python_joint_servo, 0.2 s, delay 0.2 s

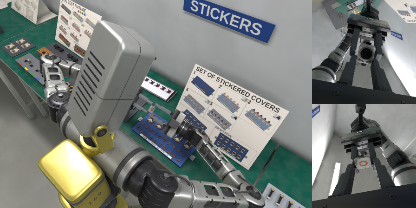R joints 57 46 -86 113 9 44 -161, 315 25 196, -21 93 30, -83 0 -56, 39. L joints 77 71 -99 132 6 29 -151, 305 48 210, 0 -100 0, 82 0 58, 29. Torso joints 372. Base. Camera -105 -349 899, 49 42 -76, 65 -76 0
right.servo_j([1.000, 0.809, -1.496, 1.967, 0.162, 0.763, -2.813])
right.gripper.move(0.039)
left.servo_j([1.348, 1.243, -1.720, 2.306, 0.106, 0.513, -2.643])
left.gripper.move(0.029)
torso.move(0.372)
base.move(0.000, 0.000, 0.000)

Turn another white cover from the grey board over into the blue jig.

right.servo_j([1.001, 0.805, -1.496, 1.964, 0.163, 0.763, -2.812])
right.gripper.move(0.022)
left.gripper.move(0.027)
